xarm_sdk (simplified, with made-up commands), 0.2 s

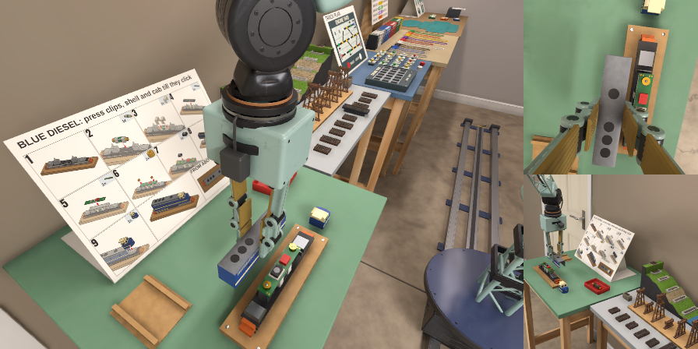R 758 -661 112, 1 -2 -100, 0 100 -2, 33. Camera 1024 -483 505, -66 -42 -62, -54 84 1
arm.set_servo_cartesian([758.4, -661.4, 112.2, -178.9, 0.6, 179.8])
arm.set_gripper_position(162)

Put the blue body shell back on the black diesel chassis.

arm.set_servo_cartesian([767.7, -620.5, 115.2, -180.0, 0.2, 180.0])
arm.set_gripper_position(125)
